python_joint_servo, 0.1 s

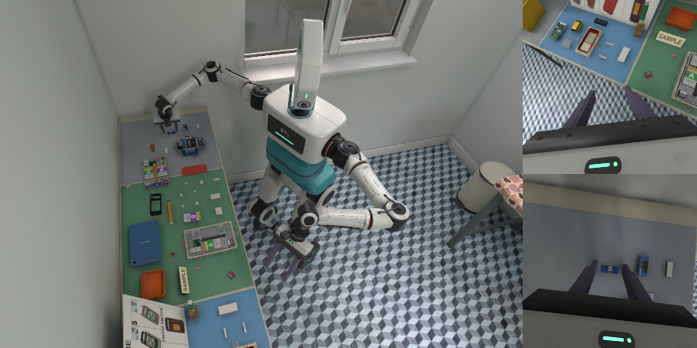R joints 93 89 -108 87 -108 85 121, 313 -663 847, -19 -31 -93, -86 51 0, 58. L joints 95 70 -90 115 -109 75 51, 527 336 982, 50 3 -87, 7 -100 0, 70. Torso joints 348. Base. Camera 950 604 2122, -47 -42 -77, -71 71 5
right.servo_j([1.621, 1.561, -1.890, 1.524, -1.882, 1.491, 2.119])
right.gripper.move(0.058)
left.servo_j([1.665, 1.223, -1.567, 2.010, -1.904, 1.304, 0.898])
left.gripper.move(0.070)
torso.move(0.348)
base.move(0.000, 0.000, 0.000)

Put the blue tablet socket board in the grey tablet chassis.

right.servo_j([1.608, 1.565, -1.897, 1.524, -1.879, 1.461, 2.123])
